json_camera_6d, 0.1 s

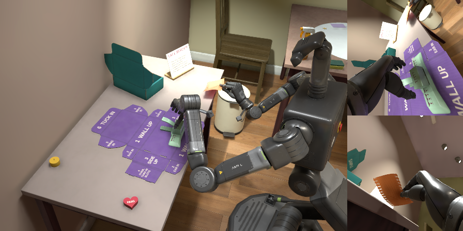R 259 -156 1778, -74 -37 57, -8 -78 -62, 0, tips 15 42 126, 16 53 126, 6 45 63, -10 43 56, -22 42 51. L 16 14 1514, -40 65 65, -14 66 -74, 86, tips 15 4 124, 21 -97 125, 4 -98 125, -13 -98 122, -28 -98 105. Base. Camera 1861, 2 -77 -64
{"right": {"position": [0.259, -0.156, 1.778], "rotation": [-0.670, 0.504, -0.545, -0.083, -0.781, -0.619], "gripper": 0.000, "thumb": [0.015, 0.042, 0.126], "index": [0.016, 0.053, 0.126], "middle": [0.006, 0.045, 0.063], "ring": [-0.010, 0.043, 0.056], "little": [-0.022, 0.042, 0.051]}, "left": {"position": [0.016, 0.014, 1.514], "rotation": [0.907, 0.385, 0.170, -0.140, 0.657, -0.741], "gripper": 0.086, "thumb": [0.015, 0.004, 0.124], "index": [0.021, -0.097, 0.125], "middle": [0.004, -0.098, 0.125], "ring": [-0.013, -0.098, 0.122], "little": [-0.028, -0.098, 0.105]}, "base": [0.000, 0.000, 0.000]}

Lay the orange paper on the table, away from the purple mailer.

{"right": {"position": [0.260, -0.156, 1.778], "rotation": [-0.671, 0.503, -0.545, -0.083, -0.781, -0.619], "gripper": 0.000, "thumb": [0.016, 0.057, 0.122], "index": [0.018, 0.042, 0.122], "middle": [0.006, 0.045, 0.064], "ring": [-0.011, 0.044, 0.055], "little": [-0.022, 0.042, 0.051]}, "left": {"position": [0.022, 0.017, 1.514], "rotation": [0.877, 0.469, 0.108, -0.243, 0.627, -0.740], "gripper": 0.086, "thumb": [0.014, 0.005, 0.124], "index": [0.021, -0.098, 0.126], "middle": [0.004, -0.098, 0.125], "ring": [-0.013, -0.098, 0.122], "little": [-0.028, -0.098, 0.105]}, "base": [0.000, 0.000, 0.000]}
